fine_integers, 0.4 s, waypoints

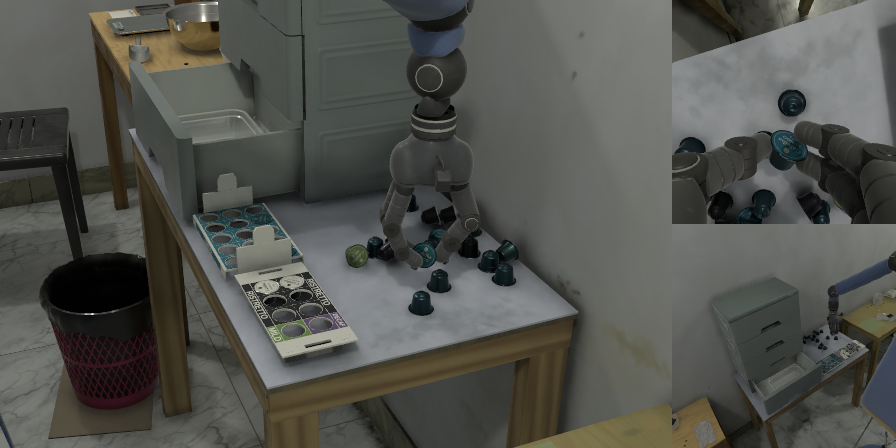R 808 -374 66, 0 0 -100, -92 38 0, 19, tips 0 -21 176, 15 18 177, -15 22 178. Base. Camera 223 -1342 695, 37 81 -46, 91 -42 0
80761,-37389,6629,-17434,26105,11,1888,0,-2134,17626,1517,1811,17686,-1517,2198,17804,0,0,0

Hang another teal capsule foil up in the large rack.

72655,-24181,6682,-20079,24095,42,388,0,-1801,17533,1517,1773,17688,-1517,1731,17699,5,2,-4
